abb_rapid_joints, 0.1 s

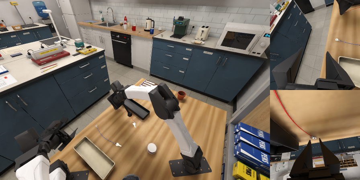R joints 42 42 76 25 85 -6, 466 74 18, 39 46 -80, -76 65 0, 27. L joints -39 -64 164 34 54 108, 283 307 120, 83 -9 -55, -46 -68 -57, 75. Camera -76 -9 654, 75 -8 -66, -10 -99 0
T_ROB_R: MoveAbsJ [41.6,41.8,76.3,25.1,85.1,-6.4], vmax, fine, tool0;
T_ROB_R: g_MoveTo 26.9;
T_ROB_L: MoveAbsJ [-38.7,-64.4,163.7,33.9,53.9,107.6], vmax, fine, tool0;
T_ROB_L: g_MoveTo 75.0;

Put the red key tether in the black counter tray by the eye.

T_ROB_R: MoveAbsJ [41.6,42.0,76.9,24.6,85.1,-6.4], vmax, fine, tool0;
